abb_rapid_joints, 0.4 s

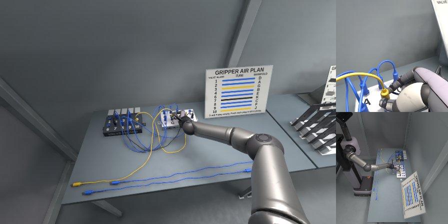R joints 77 38 71 79 5 31 -15, 673 -98 81, 51 64 -58, 77 -64 -4, 3, tips 12 28 104, 14 51 106, 5 37 55, -9 36 48. Torso joints 824. Base. Camera 132 -10 678, 69 -7 -72, -11 -99 0
MoveAbsJ [77.4,38.2,71.2,79.1,5.2,31.4,-14.8], vmax, fine, tool0;
g_MoveTo 3.2;
Set_thumb [12.3,28.2,104.5];
Set_index [13.5,50.7,105.6];
Set_middle [5.1,37.3,54.8];
Set_ring [-8.8,35.8,48.2];
Set_torso [823.7];
Set_base [0.0,0.0,0.0];

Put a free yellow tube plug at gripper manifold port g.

MoveAbsJ [76.0,37.6,71.6,77.8,3.6,31.0,-13.7], vmax, fine, tool0;
g_MoveTo 0.0;
Set_thumb [13.6,34.2,102.6];
Set_index [14.2,44.6,103.6];
Set_middle [5.0,37.3,54.5];
Set_ring [-8.8,36.0,47.9];
